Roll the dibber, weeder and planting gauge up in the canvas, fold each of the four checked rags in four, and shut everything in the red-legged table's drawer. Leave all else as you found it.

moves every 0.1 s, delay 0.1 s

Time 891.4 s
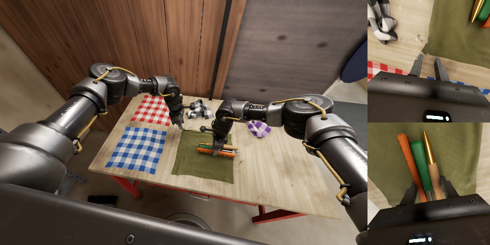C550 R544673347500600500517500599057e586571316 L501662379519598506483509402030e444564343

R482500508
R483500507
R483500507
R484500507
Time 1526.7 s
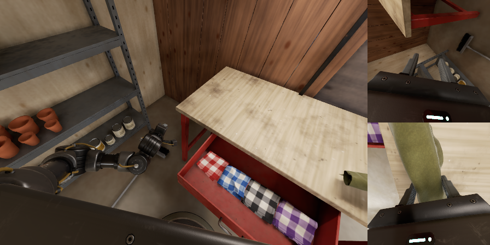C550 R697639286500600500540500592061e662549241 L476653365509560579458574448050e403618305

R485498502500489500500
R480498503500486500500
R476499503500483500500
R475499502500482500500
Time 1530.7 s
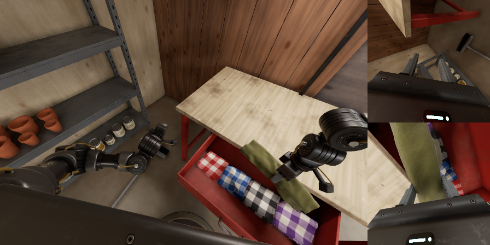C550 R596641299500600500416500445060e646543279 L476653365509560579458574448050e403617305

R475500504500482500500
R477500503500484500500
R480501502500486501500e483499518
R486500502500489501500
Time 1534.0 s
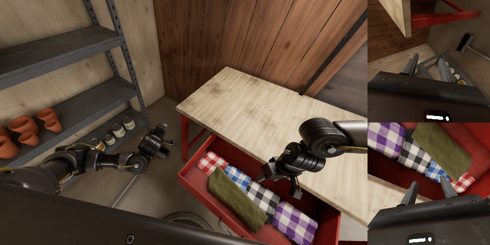C550 R589649298497600502400497499061e643551284 L476653365509560579458574448050e403618305

R503505498500518501500
R503505498500517501500
R503505497500518501505
R504506497500518501500
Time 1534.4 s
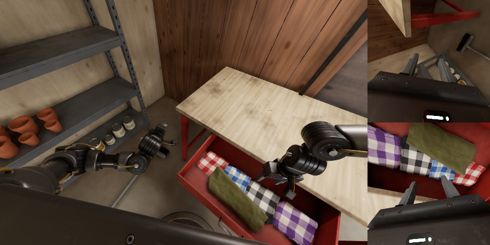C550 R591652297496600503403495524066e645553281 L476653365509560579458574448050e403618305

R504505497500518501503e504502495
R504505498500517502500e503500494
R503505498500517502500e506504492
R503505496500518503500e506505489
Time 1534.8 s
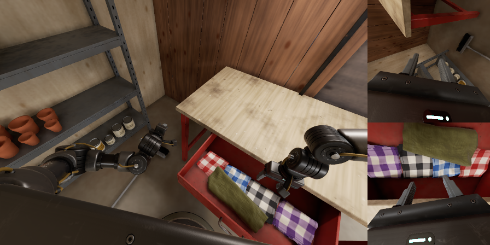C550 R592654296495600504413493548069e647554278 L476653365509560579458574448050e403617305

R502505494501517504500e509506485
R502505493502517505500
R501504492502517505500
R500504492502516506500
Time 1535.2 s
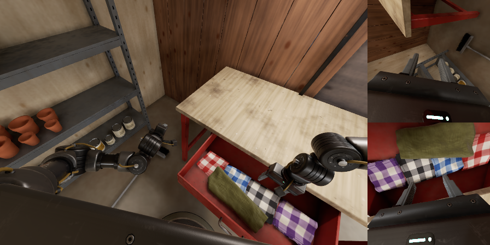C550 R593656294490599508428487568069e651557271 L476653365509560579458574448050e403618305

R500505492501516507500
R501505492501516508500
R501504492501516508500
R501504491501516508500
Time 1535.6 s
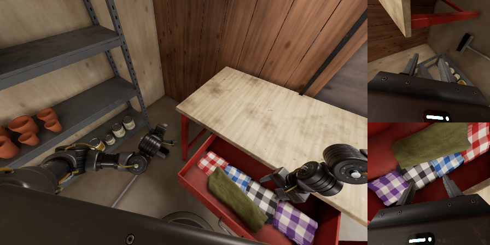C550 R593658290482598513447479582069e656560260 L476653365509560579458574448050e403618305

R500504491501516508500
R500505491500516508500
R500504492500516508500
R500504492499516509500
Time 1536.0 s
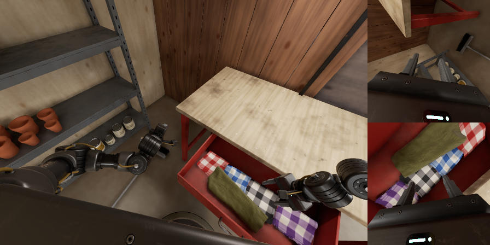C550 R593660287475595518470475592069e660563249 L476653365509560579458574448050e403618305

R500504492499515509500
R501505492499515509500
R501505491499515509500
R501505491499516509500
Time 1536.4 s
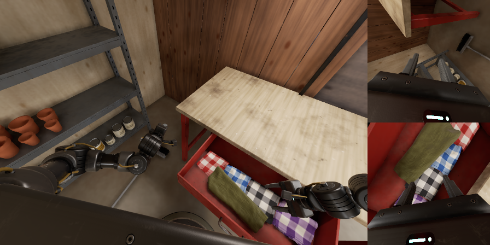C550 R594662283467592523494474596069e662564239 L476653365509560579458574448050e403618305

R500504491498515510500
R500504491498515510500
R500504492497515510500
R500505492497514510500
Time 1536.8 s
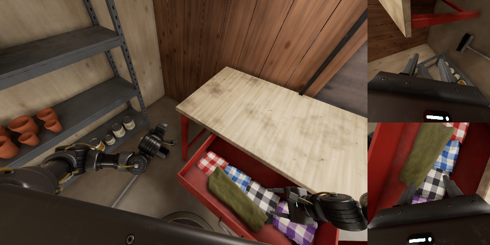C550 R594664280460587528519478596069e662565231 L476653365509560579458574448050e403618305

R500505492497514511500
R501505491497513511500
R500506491497512511500
R499508492498510510500
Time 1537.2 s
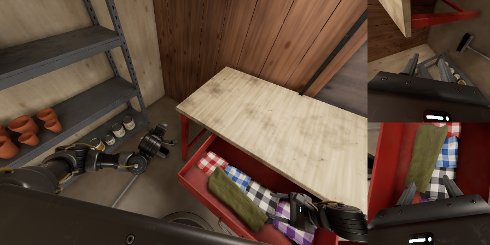C550 R594666276453582532539487591069e662565226 L476653365509560579458574448050e403618305

R498510492500509510500
R498512493501507510500
R497514493502505510500
R497515493503504510500
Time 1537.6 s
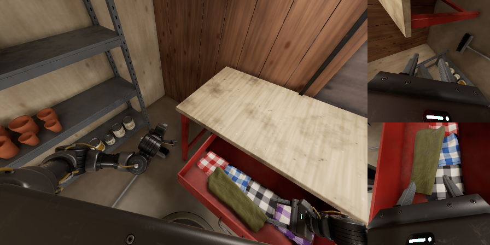C550 R593671273445575538550493586069e662568225 L476653365509560579458574448050e403618305

R497515493503504509500
R497515493503504509500e496518499
R496514493502503509500
R497513494502503509500
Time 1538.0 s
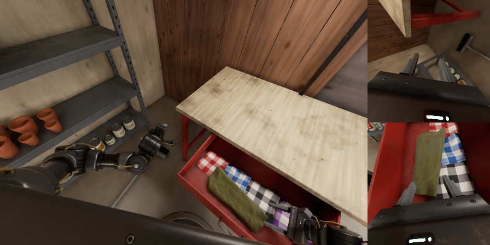C550 R592677270438565544555497583069e660575225 L476653365509560579458574448050e403617305

R498511496502503508500
R498509496501502506500
R498505497501501503500
hold
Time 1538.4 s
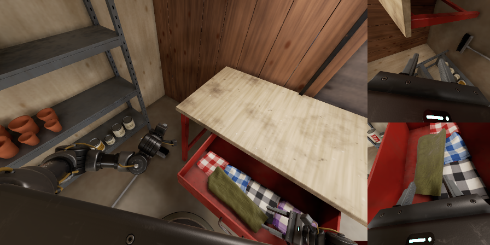C550 R591680269434559547558500582069e659580226 L476653365509560579458574448050e403617305

hold
hold
R499500502499500499500
R497499503497501497507
R494498506495502495500
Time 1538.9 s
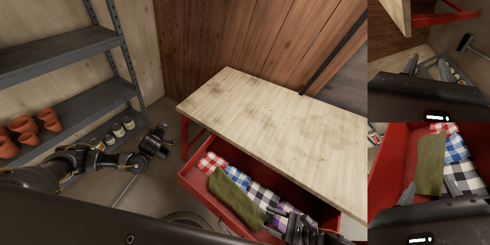C550 R590681269435560546558500581069e659580227 L476653365509560579458574448050e403617305

R491497508493503492514
R489497511491503490500
R488496512490503488506
R487496513489503487500
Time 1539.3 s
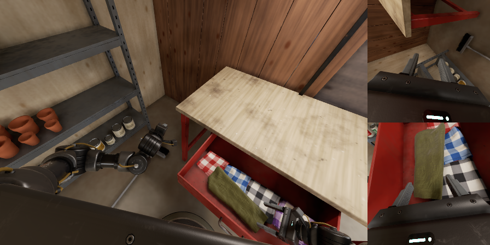C550 R587680273444572542561502579089e659578230 L476653365509560579458574448050e403617305

R486495513489504487506
R486496513490504487500
R486496513490504486506
R487497512490504486500
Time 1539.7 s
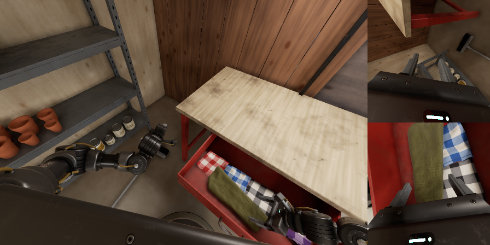C550 R581678278461586533566501575101e657581241 L476653365509560579458574448050e403617305

R487498512490505486503e482506561
R487499512490505486500
R488500512490505486503
R489501511491504486500
